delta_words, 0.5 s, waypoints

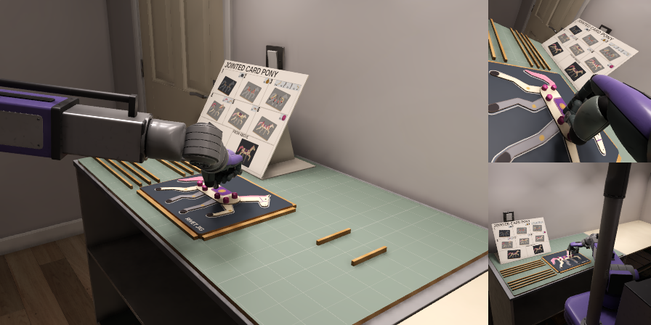R -64 396 978, -1 94 34, 27 -32 91, 0, tips 21 45 80, 18 50 119, 6 36 88, -9 31 78, -20 32 71. Base. Camera 452, 0 33 94, 100 0 0

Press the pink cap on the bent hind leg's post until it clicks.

R left 30 down 5 away 42t499500500i500501500m500500500r500500500l501500500 B500500500
